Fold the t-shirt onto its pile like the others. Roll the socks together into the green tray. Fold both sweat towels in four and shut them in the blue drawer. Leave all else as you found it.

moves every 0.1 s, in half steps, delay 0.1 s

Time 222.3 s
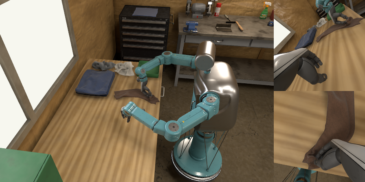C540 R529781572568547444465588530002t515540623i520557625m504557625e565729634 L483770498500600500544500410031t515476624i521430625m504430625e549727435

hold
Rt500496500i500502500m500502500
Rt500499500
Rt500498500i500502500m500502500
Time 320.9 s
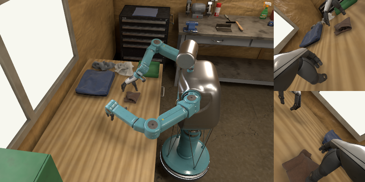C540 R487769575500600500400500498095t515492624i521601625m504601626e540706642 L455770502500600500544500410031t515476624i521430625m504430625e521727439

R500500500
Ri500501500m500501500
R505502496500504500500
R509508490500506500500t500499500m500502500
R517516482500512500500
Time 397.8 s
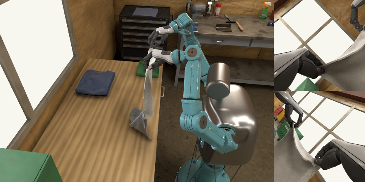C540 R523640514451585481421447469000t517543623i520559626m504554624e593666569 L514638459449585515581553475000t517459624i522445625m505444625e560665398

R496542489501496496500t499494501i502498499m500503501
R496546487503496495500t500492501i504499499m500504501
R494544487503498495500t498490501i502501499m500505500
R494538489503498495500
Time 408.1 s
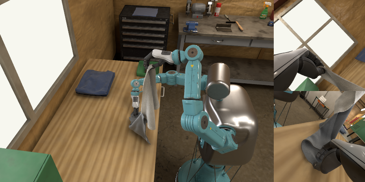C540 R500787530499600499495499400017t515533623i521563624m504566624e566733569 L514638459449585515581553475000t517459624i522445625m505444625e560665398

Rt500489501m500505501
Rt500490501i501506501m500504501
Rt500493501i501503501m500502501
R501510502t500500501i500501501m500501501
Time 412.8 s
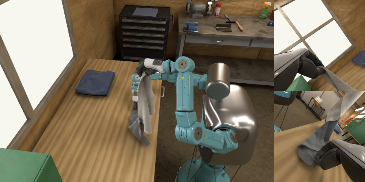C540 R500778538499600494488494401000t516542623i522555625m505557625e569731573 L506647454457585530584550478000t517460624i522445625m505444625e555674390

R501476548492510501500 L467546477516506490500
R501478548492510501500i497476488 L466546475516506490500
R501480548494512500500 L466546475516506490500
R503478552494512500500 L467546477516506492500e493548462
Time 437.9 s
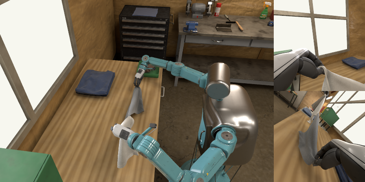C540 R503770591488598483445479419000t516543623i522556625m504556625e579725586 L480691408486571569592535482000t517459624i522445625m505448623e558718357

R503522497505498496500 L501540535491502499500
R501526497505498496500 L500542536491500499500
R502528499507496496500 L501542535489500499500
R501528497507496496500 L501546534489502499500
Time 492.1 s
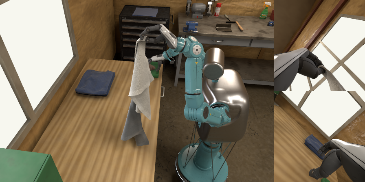C540 R531725588474597504405474515060t515510625i521584625m504584626e610698641 L506598453403526498526597501000t517458624i522446625m505448623e569673420

L497500465 B500484500
L499498466 B500484501
L495500466 B500484501
L493500466 B500484500
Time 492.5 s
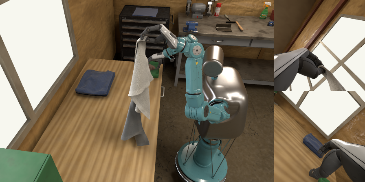C540 R532725595474597504405474515060t515510625i521584625m504584626e611698648 L506598453403526498526597501000t517458624i522446625m505448623e571675424

L496498470 B500485500
L496498470 B500486500
L496500470 B501486500
L497500472 B501486500
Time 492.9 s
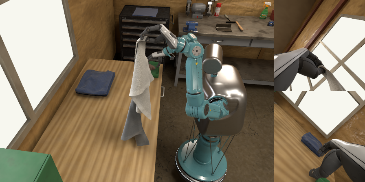C540 R532725602474597504405474515060t515510625i521584625m504584626e611698655 L506598452403526498526597501000t517458624i522446625m505448623e572676428

L496500474 B500487500
L496500474 B500488500
L497500473 B500488500
L496500476 B500489500
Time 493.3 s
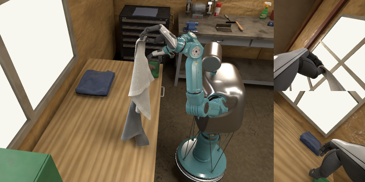C540 R533725607474597504405474515060t515510625i521584625m504584626e612698661 L506598452403526498526597501000t517458624i522446625m505448623e574677432

L497500480 B500490500
L499500479 B500490500
L497500480e508500491 B500491500
L497498484 B500492500
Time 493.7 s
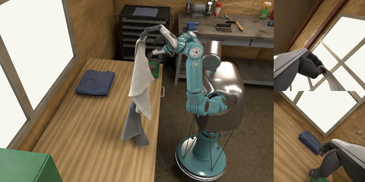C540 R534725612474597504405474515060t515510625i521584625m504584626e613698665 L506598452403526498526597501000t517458624i522446625m505448623e575677435

L499498485 B500493500
L499500485 B500493500
L498500488 B500494500
L499500490 B500495500
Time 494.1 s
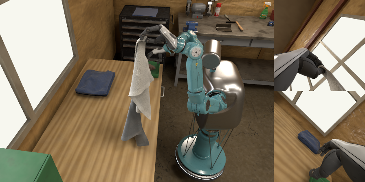C540 R534725615474597504405474515060t515510625i521584625m504584626e613698669 L506598452403526498526597501000t517458624i522446625m505448623e576677438

L499500492 B500496500
L499500492 B500497500
hold
L501498497 B500499500
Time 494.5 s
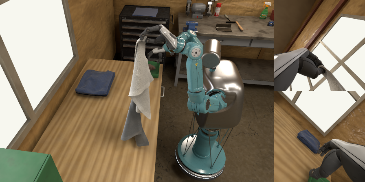C540 R535725617474597504405474515060t515510625i521584625m504584626e614698670 L506598452403526498526597501000t517458624i522446625m505448623e577678439

hold
hold
hold
L500500500
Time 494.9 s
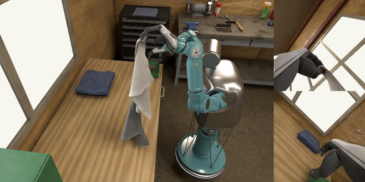C540 R535725617474597504405474515060t515510625i521584625m504584626e614698671 L506598452403526498526597501000t517458624i522446625m505448623e577677439

hold
hold
hold
hold
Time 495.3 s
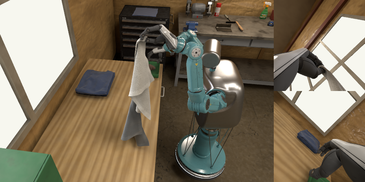C540 R535725617474597504405474515060t515510625i521584625m504584626e614698671 L506598452403526498526597501000t517458624i522446625m505448623e577678439

L502502506
L503504514499500498500
L505508528
L507512540501500496500
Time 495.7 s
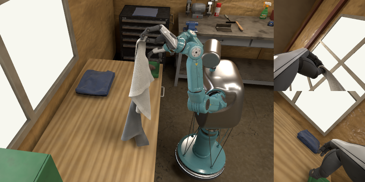C540 R535725617474597504405474515060t515510625i521584625m504584626e614698671 L506598453404527498527596501000t517458624i522446625m505448623e577678439

L508516550500500494500
L508518556500500494500
L509522558499500492500
L509522558501500491500
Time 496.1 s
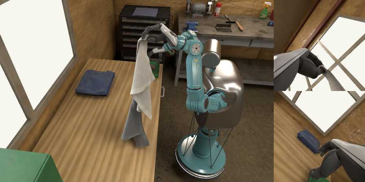C540 R535725617474597504405474515060t515510625i521584625m504584626e614698671 L508602463405530498530595501000t517458624i522446625m505448623e575678441

L509522558501500491500
L509524558499502492500e497492511
L510526556499502492500
L511524553501500491500
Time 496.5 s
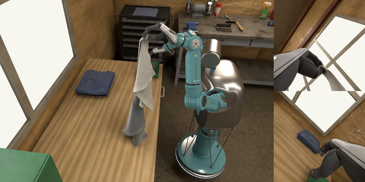C540 R535725617474597504404474515060t515510625i521584625m504584626e614698671 L510607475407536498536593501000t517458624i522446625m505448623e574677443

L510526554501500489500
L508526554499500490500
L510528554499500490500
L509528552501500489500
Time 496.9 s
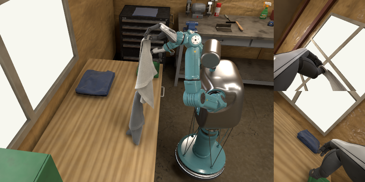C540 R535725617474597504405474515060t515510625i521584625m504584626e614698671 L512613487409542498542591501000t517458624i522446625m505448623e572675447

L509528552501500489500
L508530550501500489500
L508530550501500489500e497490518
L508532550501500489500e496490520
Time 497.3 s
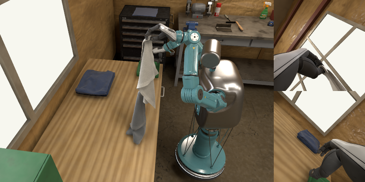C540 R535725617474597504405474515060t515510625i521584625m504584626e614698671 L514619497413549498549587501000t517458624i522446625m505448623e570674452

L511530547501500489500
L510534547500500487500
L508534548500500487500
L510536547500502487500
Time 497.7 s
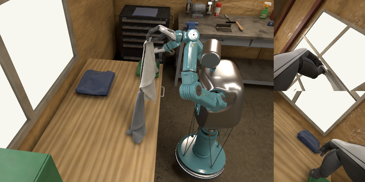C540 R535725617474597504405474515060t515510625i521584625m504584626e614698671 L516626507417556498556583501000t517458624i522446625m505448623e569672457

L511536547500502487500
L511536545500500487500
L509538546500500487500
L509540546499500485500
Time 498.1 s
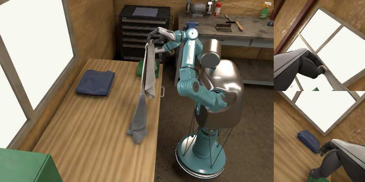C540 R535725617474597504405474515060t515510625i521584625m504584626e614698671 L518634517422563499563578501000t517458623i522446625m505448623e567671463

L510540543501500485500
L511540545501500485500e498494526
L510542543499500485500e507486521
L512542542499500485500e513480515
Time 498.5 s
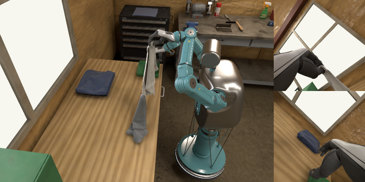C540 R535725617474597504405474515060t515510625i521584625m504584626e614698671 L520643527429570499570571501000t517458623i522446625m505448623e565671469

L511544540501500485500e512482517
L511544540501500485500e510484518
L508542535499500485500e508488518
L508534531500500487500t504465480e504492518
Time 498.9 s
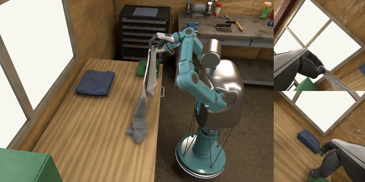C540 R535725617474597504405474515060t515510625i521584625m504584626e614698671 L523653535437578499578563501000t517458623i522446625m505448623e568667473

L507524521501500491500
L503516514500500494500
hold
L501502502
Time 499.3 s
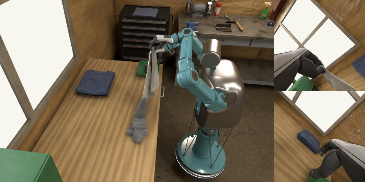C540 R535725617474597504405474515060t515510625i521584625m504584626e614698671 L524659540442582499582558501000t517458623i522446625m505447623e568666476

hold
hold
hold
hold
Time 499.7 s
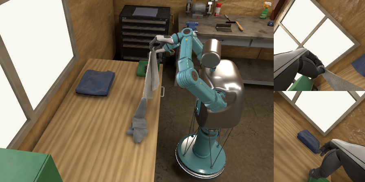C540 R535725617474597504405474515060t515510625i521584625m504584626e614698671 L524659541443582499582557501000t517458623i522446625m505447623e568666476

hold
hold
hold
hold
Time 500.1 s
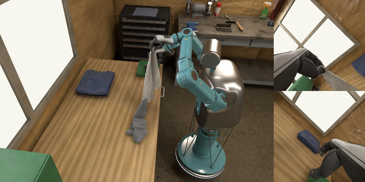C540 R535725617474597504405474515060t515510625i521584625m504584626e614698671 L524659541443582499582557501000t517458623i522446625m505447623e568666476

hold
hold
hold
hold
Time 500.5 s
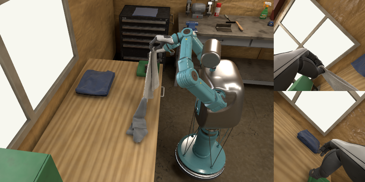C540 R535725617474597504405474515060t515510625i521584625m504584626e614698671 L524659541443582499582557501000t517458623i522446625m505447623e568666476

hold
hold
hold
hold
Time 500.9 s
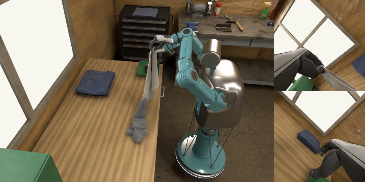C540 R535725617474597504405474515060t515510625i521584625m504584626e614698671 L524659541443582499582557501000t517458623i522446625m505447623e568666476

hold
hold
hold
hold
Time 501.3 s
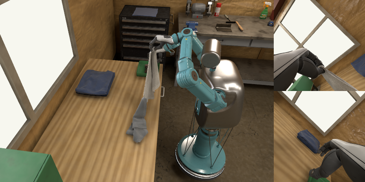C540 R535725617474597504405474515060t515510625i521584625m504584626e614698671 L524659541443582499582557501000t517458623i522446625m505447623e568666476

hold
hold
hold
hold
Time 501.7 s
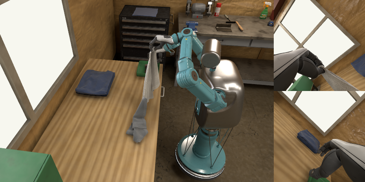C540 R535725617474597504405474515060t515510625i521584625m504584626e614698671 L524659541443582499582557501000t517458623i522446625m505447623e568666476

hold
hold
hold
hold
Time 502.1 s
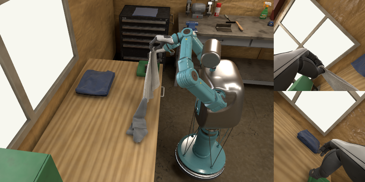C540 R535725617474597504405474515060t515510625i521584625m504584626e614698671 L524659541443582499582557501000t517458623i522446625m505447623e568666476

hold
hold
hold
hold
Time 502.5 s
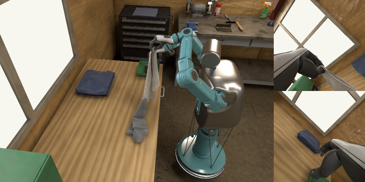C540 R535725617474597504405474515060t515510625i521584625m504584626e614698671 L524659541443582499582557501000t517458623i522446625m505447623e568666476

hold
hold
hold
hold
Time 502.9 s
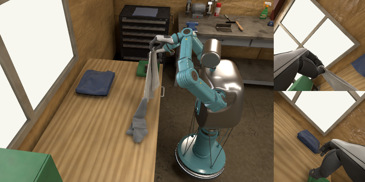C540 R535725617474597504405474515060t515510625i521584625m504584626e614698671 L524659541443582499582557501000t517458623i522446625m505447623e568666476

hold
hold
hold
hold
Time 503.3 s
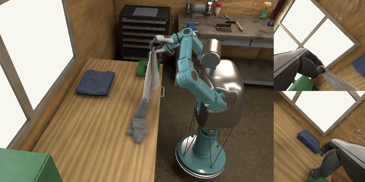C540 R535725617474597504405474515060t515510625i521584625m504584626e614698671 L524659541443582499582557501000t517458623i522446625m505447623e568666476

hold
hold
hold
hold
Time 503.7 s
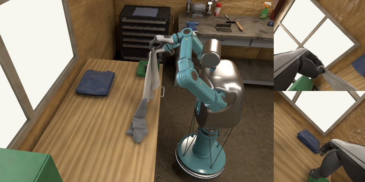C540 R535725617474597504405474515060t515510625i521584625m504584626e614698671 L524659541443582499582557501000t517458623i522446625m505447623e568666476

hold
hold
hold
hold
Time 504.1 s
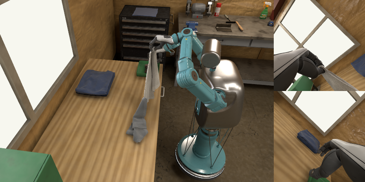C540 R535725617474597504405474515060t515510625i521584625m504584626e614698671 L524659541443582499582557501000t517458623i522446625m505447623e568666476

hold
hold
hold
hold
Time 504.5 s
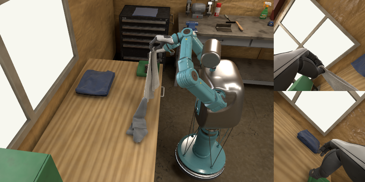C540 R535725617474597504405474515060t515510625i521584625m504584626e614698671 L524659541443582499582557501000t517458623i522446625m505447623e568666476

hold
hold
hold
hold
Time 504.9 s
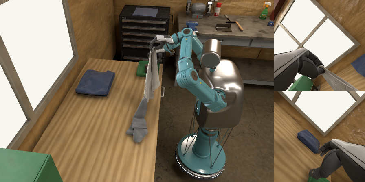C540 R535725617474597504405474515060t515510625i521584625m504584626e614698671 L524659541443582499582557501000t517458623i522446625m505447623e568666476

hold
hold
hold
hold
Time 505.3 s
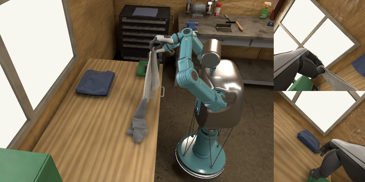C540 R535725617474597504405474515060t515510625i521584625m504584626e614698671 L524659541443582499582557501000t517458623i522446625m505447623e568666476

hold
hold
hold
hold
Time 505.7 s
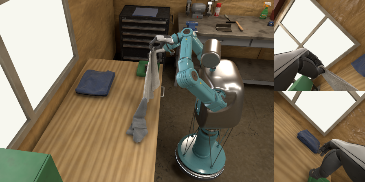C540 R535725617474597504405474515060t515510625i521584625m504584626e614698671 L524659541443582499582557501000t517458623i522446625m505447623e568666476

hold
hold
R500496500496500501500
R502492499492502501500m500499500
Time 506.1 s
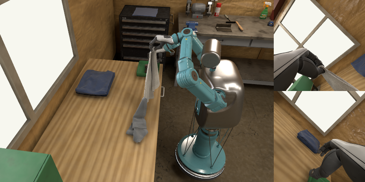C540 R535725617474597504405474515060t515510625i521584625m504584626e614698671 L524659541443582499582557501000t517458623i522446625m505447623e568666476

R504486499484502501500t500501500i500499500
R504480494475502502500t500502500i500498500m500498500
R507476489469504502500t501505500i500496500m500498499
R508474485465506503500t500501500i500498500
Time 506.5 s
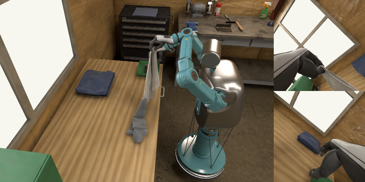C540 R535722616473596493405475518058t515510625i521583625m504583626e616699672 L524659541443582499582557501000t517458623i522446625m505447623e568666476

R505472477463504504500t500504500i500497500m500498500
R504474473463504502500t500510499i500493500m500496500
R504476469463504502500t500502500i500498500m500499500
R505476465463504504500t500507499i500494500m500496500
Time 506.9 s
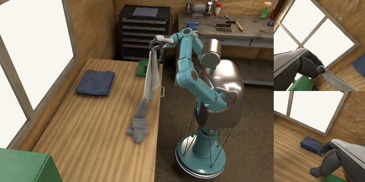C540 R536717611471591470406479528049t515516625i521579625m504580625e618700673 L524659541443582499582557501000t517458623i522446625m505447623e568666476

R504478463465504503500t500497500i500502500m500500501
R504480461465504503500t500498500i500501500m500499500
R504480456463504504500
R504480454463504504500t500499500i500499500m500498500e497496497
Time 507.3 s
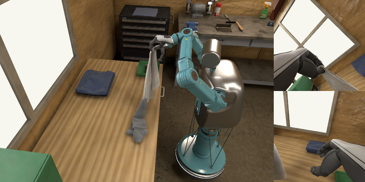C540 R537712602468580449408486535046t515517624i521577625m504578626e619701673 L524659541443582499582557501000t517458623i522446625m505447623e568666476

R503482446463504502500t500501500m500499500
R502484436463504502500t500502500i500498500m500498500
R499486429465506503500t500506500i500497500
R499486422465504503500t500502500i500498500m500498500
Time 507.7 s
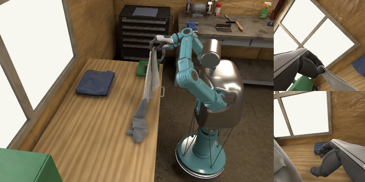C540 R538707590464562430409494541045t515517624i521576625m504577625e616700672 L524659541443582499582557501000t517458623i522446625m505447623e568667476

R498486425467504503500t500504500i500497500m500498500
R498490431471504501500t500499500i500499500m500499500e454488475
R498492450479502501500i500501500
R500496468486502503500i500501500
